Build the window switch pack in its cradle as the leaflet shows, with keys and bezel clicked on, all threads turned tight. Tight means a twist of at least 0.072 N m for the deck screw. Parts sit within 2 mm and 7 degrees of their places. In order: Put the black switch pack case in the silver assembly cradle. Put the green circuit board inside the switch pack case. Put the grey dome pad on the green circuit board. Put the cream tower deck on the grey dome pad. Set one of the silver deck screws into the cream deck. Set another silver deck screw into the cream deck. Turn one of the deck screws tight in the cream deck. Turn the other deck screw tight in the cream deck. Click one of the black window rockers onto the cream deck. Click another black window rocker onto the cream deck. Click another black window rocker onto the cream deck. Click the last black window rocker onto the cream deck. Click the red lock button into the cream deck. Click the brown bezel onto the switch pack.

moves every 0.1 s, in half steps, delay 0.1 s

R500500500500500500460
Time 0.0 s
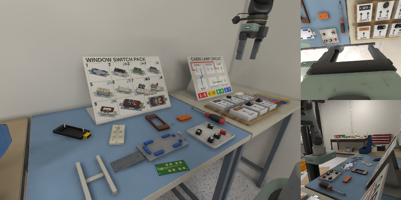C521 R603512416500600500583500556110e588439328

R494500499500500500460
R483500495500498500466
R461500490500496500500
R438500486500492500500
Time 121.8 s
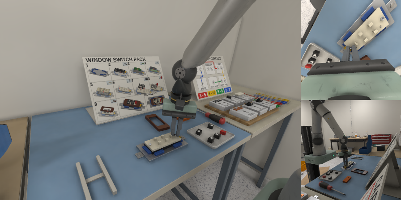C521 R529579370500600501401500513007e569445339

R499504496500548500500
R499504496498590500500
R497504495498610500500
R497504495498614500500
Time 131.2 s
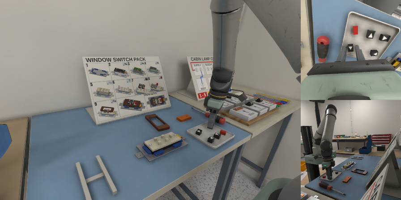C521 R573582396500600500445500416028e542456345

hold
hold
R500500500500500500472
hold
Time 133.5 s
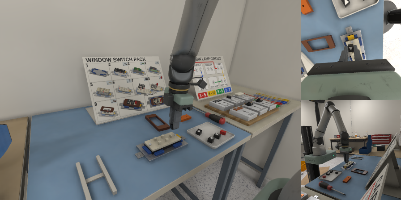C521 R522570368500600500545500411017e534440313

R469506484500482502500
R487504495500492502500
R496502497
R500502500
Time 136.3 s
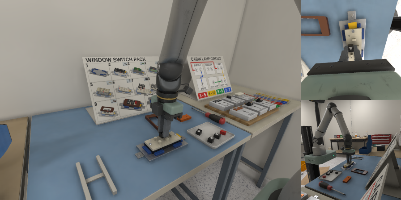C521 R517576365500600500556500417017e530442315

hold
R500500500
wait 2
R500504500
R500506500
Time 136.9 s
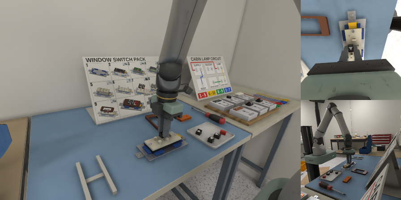C521 R517576365500600500556500417017e530443316

R500504500
R500502500500500500510
R500502500500500500507
R500498500
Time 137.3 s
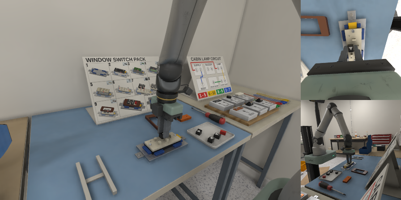C521 R517576365500600500556500417024e530443316

R500480500
R502466500
R513468507500498500500
R528482514500494500504
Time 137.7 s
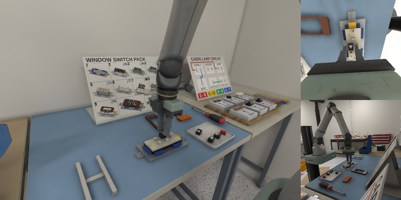C521 R518571366500600500556500417024e533440313

R554492525500488500500
R580498536500482500500
R599500548500478500500
R608502552500476500500
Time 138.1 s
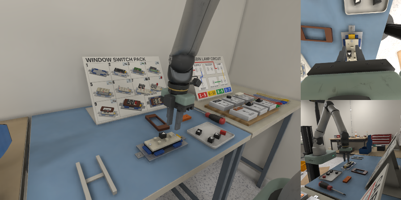C521 R531570372500600500565500424028e541439319

R604508549500476500500
R590514542500480498500
R563526531500486498500
R539536518500492500500
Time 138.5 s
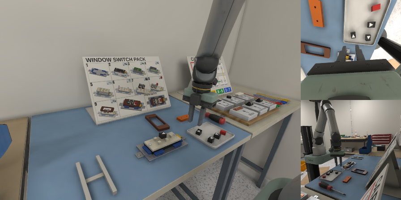C521 R552572382500600500576500435028e549442329

R518530510
R504520503
R500510500
hold
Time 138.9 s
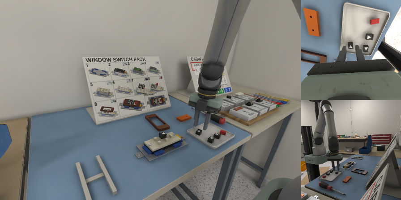C521 R556578383500600500578500437028e549444334

hold
hold
hold
R498504500500498500500
R498510500
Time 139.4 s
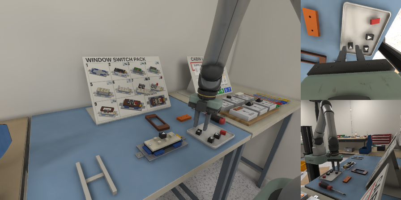C521 R556578383500600500578500437028e549444334

R500516500
R500518500
R500516500
R500512500
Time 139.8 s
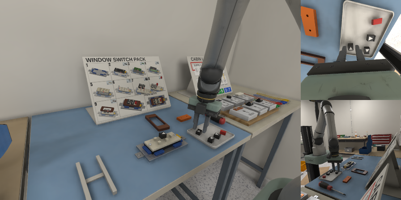C521 R556582383500600500578500438028e549446336

hold
hold
R500500500502498500472
hold
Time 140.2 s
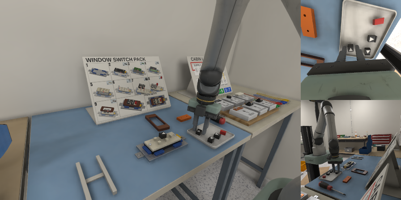C521 R556583383500600500578500438028e549447337

R500500500500500500500
hold
hold
hold
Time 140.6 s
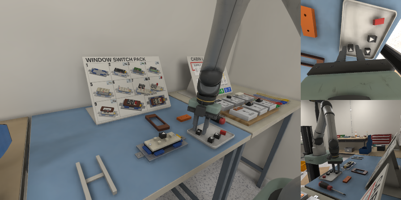C521 R556583383500600500578500438017e549447337

hold
hold
R500472500
R498444500500498500500
R495438497500490500500
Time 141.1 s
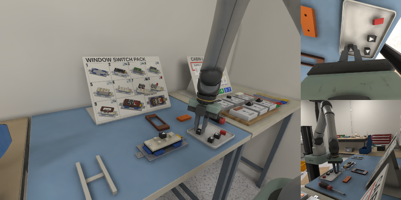C521 R556577383500600501579500438017e550443332

R487450493500478498500
R476472487500458498500
R465490481500438500500
R457500479498422500500
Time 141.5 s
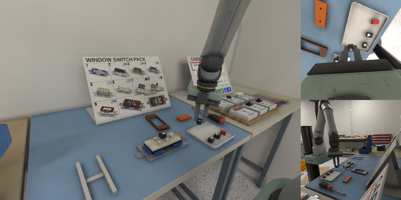C521 R552570381501600501591500459017e551439325

R452502476498412500500
R448500475500408500500
R448500473500410502500
R450500474500410502500
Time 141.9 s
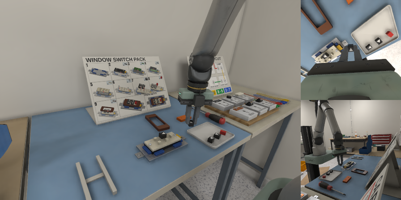C521 R541570376500600501597500525017e552438323

R450500474500408500500
R448500473500408500500
R448500473500408500500
R450500476500408500500
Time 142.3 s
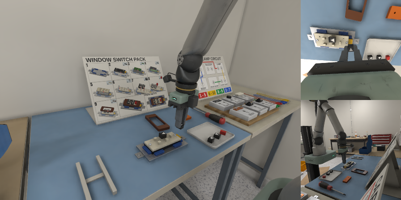C521 R529570370500600500558500582017e552437323

R450500476500410502500e492502498
R450500474500410502500e492502500
R450500474500410500500e495504505
R456502477500418500500
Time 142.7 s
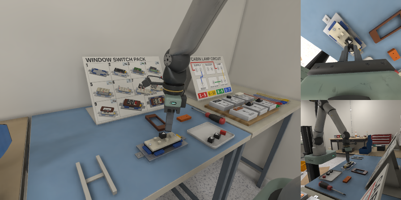C521 R517570364499600500483500599017e551438323

R459504480500430500500
R470504486500450500500
R483506493500468500500
R493506496
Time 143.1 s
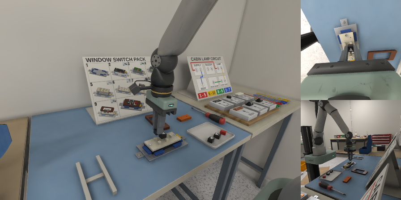C521 R510571361500600500445500584017e550439325

R498504498500496502500
hold
R502500500500500500500
R500500502
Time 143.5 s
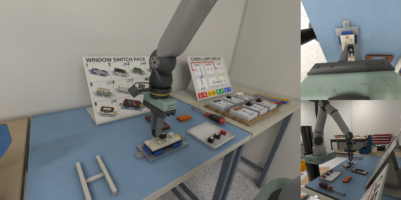C521 R510571360499600500444500583017e550439325

hold
hold
hold
R500504500
R500510500500502498500
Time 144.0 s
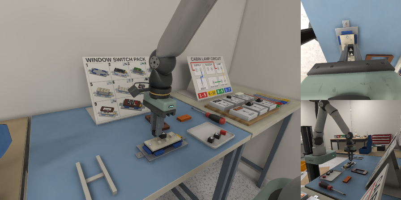C521 R510571361499600500444500583017e550439325

R500516500
R500518500
R500518500
R500516500
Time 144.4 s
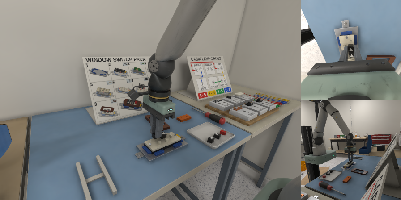C521 R510575361500600500444500583017e548441328

R500516500
R500514500
R500516500
R500518500
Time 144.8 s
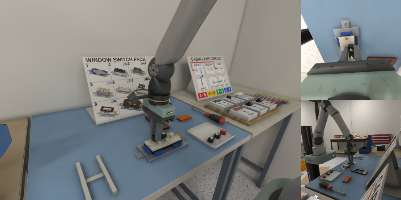C521 R510576361500600500444500583017e547442328

R500520500
R500518500
R500514500
R500506500
R500500500
R500494500
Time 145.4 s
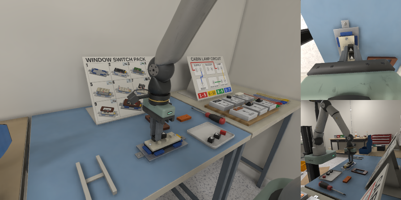C521 R510576361500600500444500583017e547442328

hold
hold
hold
hold
